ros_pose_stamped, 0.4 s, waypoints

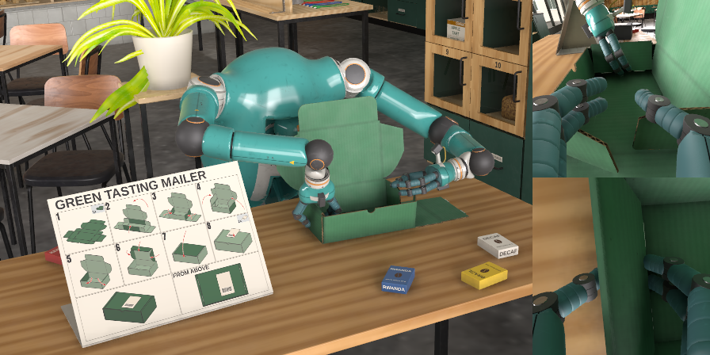R 459 -95 806, -40 16 -90, 20 98 8, 34, tips 0 -21 144, 12 29 146, -12 31 147. L 500 134 868, -15 -98 -14, -98 17 -11, 27, tips 0 23 145, 12 -22 147, -12 -21 146. Base. Camera 2121 -964 1608, -86 38 -34, 42 90 -5
right_pose: {position: {x: 0.4586, y: -0.0947, z: 0.8060}, orientation: {x: -0.087, y: -0.972, z: -0.061, w: 0.211}}
right_gripper: {position: 0.0340}
right_thumb: {thumb_x: 0.0000, thumb_y: -0.0211, thumb_z: 0.1436}
right_index: {index_x: 0.0115, index_y: 0.0286, index_z: 0.1457}
right_middle: {middle_x: -0.0115, middle_y: 0.0314, middle_z: 0.1465}
left_pose: {position: {x: 0.4995, y: 0.1337, z: 0.8677}, orientation: {x: 0.458, y: -0.599, z: 0.454, w: 0.475}}
left_gripper: {position: 0.0272}
left_thumb: {thumb_x: 0.0000, thumb_y: 0.0225, thumb_z: 0.1451}
left_index: {index_x: 0.0115, index_y: -0.0221, index_z: 0.1465}
left_middle: {middle_x: -0.0115, middle_y: -0.0214, middle_z: 0.1459}
base: {forward: 0.0000, left: 0.0000, turn_left: 0.000}

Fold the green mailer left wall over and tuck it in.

right_pose: {position: {x: 0.4583, y: -0.0974, z: 0.8038}, orientation: {x: -0.089, y: -0.971, z: -0.071, w: 0.209}}
right_gripper: {position: 0.0191}
right_thumb: {thumb_x: 0.0000, thumb_y: 0.0021, thumb_z: 0.1345}
right_index: {index_x: 0.0115, index_y: 0.0023, index_z: 0.1383}
right_middle: {middle_x: -0.0115, middle_y: 0.0108, middle_z: 0.1405}
left_pose: {position: {x: 0.4996, y: 0.1336, z: 0.8666}, orientation: {x: 0.460, y: -0.597, z: 0.452, w: 0.477}}
left_gripper: {position: 0.0271}
left_thumb: {thumb_x: 0.0000, thumb_y: 0.0226, thumb_z: 0.1451}
left_index: {index_x: 0.0115, index_y: -0.0214, index_z: 0.1464}
left_middle: {middle_x: -0.0115, middle_y: -0.0215, middle_z: 0.1469}
base: {forward: 0.0000, left: 0.0001, turn_left: 0.000}
